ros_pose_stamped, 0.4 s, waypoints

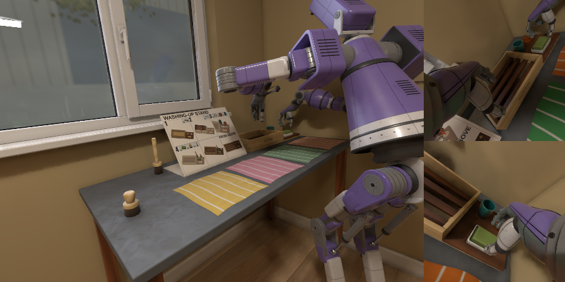R 644 -11 98, 0 0 -100, 88 48 0, 52, tips 15 13 124, 24 80 125, 7 80 126, -10 40 66. L 455 253 182, 0 0 -100, -100 -1 0, 68, tips 15 -5 124, 24 -88 125, 6 -88 125, -10 -41 66. Base. Camera -678 688 329, 97 -13 -21, -15 -99 -8
right_pose: {position: {x: 0.6436, y: -0.0107, z: 0.0984}, orientation: {x: 0.509, y: 0.861, z: 0.000, w: 0.001}}
right_gripper: {position: 0.0519}
right_thumb: {thumb_x: 0.0146, thumb_y: 0.0132, thumb_z: 0.1245}
right_index: {index_x: 0.0238, index_y: 0.0801, index_z: 0.1252}
right_middle: {middle_x: 0.0066, middle_y: 0.0802, middle_z: 0.1256}
right_ring: {ring_x: -0.0099, ring_y: 0.0405, ring_z: 0.0656}
left_pose: {position: {x: 0.4550, y: 0.2534, z: 0.1824}, orientation: {x: -0.709, y: 0.705, z: -0.001, w: 0.000}}
left_gripper: {position: 0.0677}
left_thumb: {thumb_x: 0.0150, thumb_y: -0.0053, thumb_z: 0.1244}
left_index: {index_x: 0.0236, index_y: -0.0881, index_z: 0.1251}
left_middle: {middle_x: 0.0060, middle_y: -0.0878, middle_z: 0.1254}
left_ring: {ring_x: -0.0098, ring_y: -0.0406, ring_z: 0.0658}
base: {forward: 0.0000, left: 0.0000, turn_left: 0.000}

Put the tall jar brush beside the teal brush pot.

right_pose: {position: {x: 0.4959, y: -0.0606, z: 0.1165}, orientation: {x: 0.648, y: 0.762, z: -0.004, w: 0.002}}
right_gripper: {position: 0.0527}
right_thumb: {thumb_x: 0.0146, thumb_y: 0.0133, thumb_z: 0.1245}
right_index: {index_x: 0.0237, index_y: 0.0802, index_z: 0.1252}
right_ring: {ring_x: -0.0099, ring_y: 0.0405, ring_z: 0.0651}
left_pose: {position: {x: 0.4549, y: 0.2533, z: 0.1825}, orientation: {x: -0.709, y: 0.705, z: -0.001, w: 0.000}}
left_gripper: {position: 0.0675}
left_index: {index_x: 0.0237, index_y: -0.0879, index_z: 0.1251}
left_middle: {middle_x: 0.0060, middle_y: -0.0877, middle_z: 0.1253}
left_ring: {ring_x: -0.0097, ring_y: -0.0405, ring_z: 0.0652}
base: {forward: -0.0001, left: 0.0001, turn_left: 0.000}
